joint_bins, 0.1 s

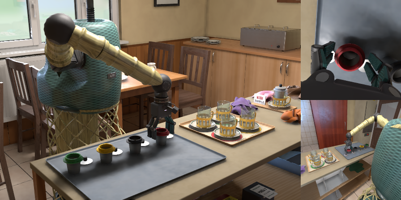R joints 118 35 47 116 -78 -58 78, 654 -130 53, 0 0 -100, -17 -99 1, 92. Torso joints 620. Base. Camera 1636 -1311 669, -63 72 -29, 75 66 -1

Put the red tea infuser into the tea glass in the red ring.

128 128 128 128 128 128 128 157 128 128 128 128
